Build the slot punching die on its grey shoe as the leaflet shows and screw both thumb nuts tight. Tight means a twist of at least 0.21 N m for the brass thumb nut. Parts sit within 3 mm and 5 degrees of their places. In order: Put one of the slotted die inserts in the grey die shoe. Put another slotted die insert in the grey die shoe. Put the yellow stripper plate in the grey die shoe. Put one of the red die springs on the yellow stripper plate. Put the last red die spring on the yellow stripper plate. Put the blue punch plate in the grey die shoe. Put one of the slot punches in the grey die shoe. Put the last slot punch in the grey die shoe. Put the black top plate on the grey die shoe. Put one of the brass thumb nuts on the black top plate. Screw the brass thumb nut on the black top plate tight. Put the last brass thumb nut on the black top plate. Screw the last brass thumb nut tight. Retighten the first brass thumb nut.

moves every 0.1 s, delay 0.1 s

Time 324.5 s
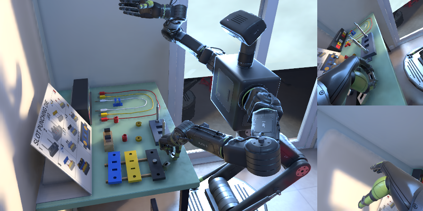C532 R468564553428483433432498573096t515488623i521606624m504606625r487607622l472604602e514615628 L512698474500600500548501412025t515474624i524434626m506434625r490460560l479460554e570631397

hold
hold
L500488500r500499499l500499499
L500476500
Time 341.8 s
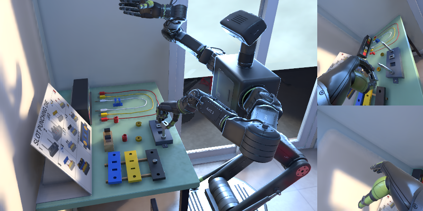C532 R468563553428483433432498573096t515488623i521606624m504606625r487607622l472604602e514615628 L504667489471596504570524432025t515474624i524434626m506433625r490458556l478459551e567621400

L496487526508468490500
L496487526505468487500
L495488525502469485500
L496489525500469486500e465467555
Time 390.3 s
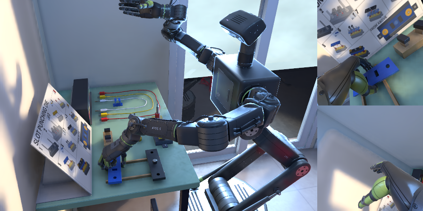C532 R468564553428483433432498573096t515488623i521606624m504606625r487607622l472604602e514614628 L453698456499600500599501517048t515486625i524423626m506423625r490460566l479460559e539628417

Lt502477496i499512498m499514497r500500498l500500498
Lt503463489i498520495m499521494r500500497
Lt504459486i498522494m499522492r500500497l500500497
L501497500t504458485i498523494m499523492r500500497
L501489500r500500497l501499498
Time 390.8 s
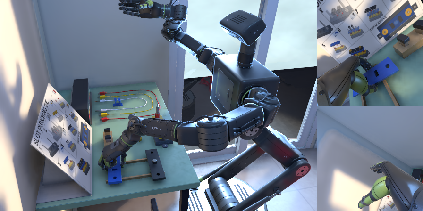C532 R468564553428483433432498573096t515488623i521606624m504606625r487607622l472604602e514614628 L453698456500600500599500517044t515483624i524425625m506424625r490460563l479460556e539628417

L503479502r500500497l501499498
L508468510499500504500r500500497l500499498
L516464519499500507500
L523470525500499513500r500499497l500500498
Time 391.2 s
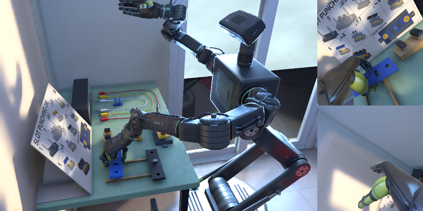C532 R467564553428483433432498573096t515488623i521606624m504606625r487607622l472604602e514614628 L456690459497600499599504517044t515483624i524425625m506425625r490460559l479459554e540625417

L526478528500499518500
L528483531501499520500l500499498e505501495
L528482532502499518500e499502501
L530480535503500510500r500499499e494496508
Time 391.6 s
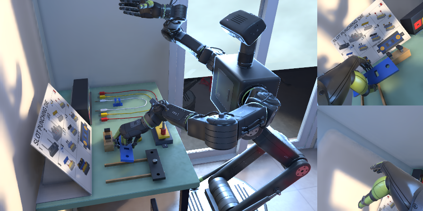C532 R468563553428483433432498573096t515488623i521606624m504606625r487607622l472604602e514614628 L466681472471596499594529518044t515484624i524425625m506425625r490459557l478459552e544623414

L531478538503500503500e490489513
L531478539503500500500e487486518
L531479540504500498500i498521495m500521493r499499499e485485523
L530479539503499495500e484482526
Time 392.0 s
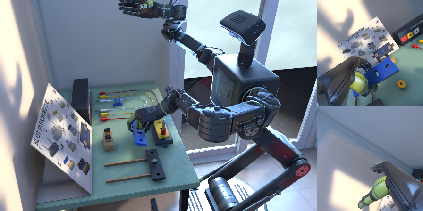C532 R468564553428483433432498573096t515488623i521606624m504606625r487607622l472604602e514614628 L478674488465594504592533520044t515484624i524426625m506426625r490458556l478458551e540620418

L529478537501499491500e485479530
L527479536499499486500e487475534
L524480535497499481500
L523482534496500481500
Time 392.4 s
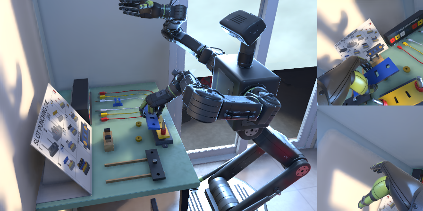C532 R468564553428483433432498573096t515488623i521606624m504606625r487607622l472604602e514614628 L490666505481598504596518522044t515484624i524426626m507425626r490457556l478458551e533611431

L522488530496500485500
L517500521497500491500
L510510511
L505510504
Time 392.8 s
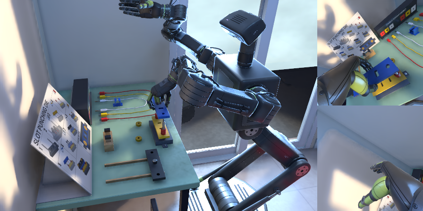C532 R468564553428483433432498573096t515488623i521606624m504606625r487607622l472604602e514614628 L499665516499600499598501522044t515484624i524425626m507425626r490457556l478458551e529606445

L502503501501500500500
L502499500
hold
hold
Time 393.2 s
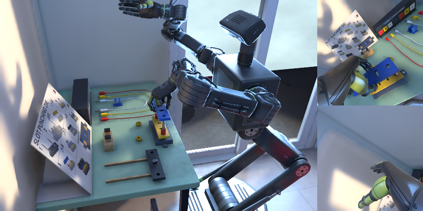C532 R467564553428483433432498573096t515488623i521606624m504606625r487607622l472604602e514614628 L499667517499600500598501522044t515484624i524425626m507425626r490457556l478458551e527608446

L501498499
hold
L501497499
hold
L500498500499500500500
L500500500498499500500
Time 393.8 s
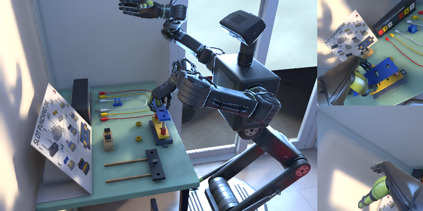C532 R468564553428483433432498573096t515488623i521606624m504606625r487607622l472604602e514614628 L499668517499600500598501522044t515484624i524425626m507425626r490457556l478458551e527608446

L500502499
L501504499
L501506499
L501508499
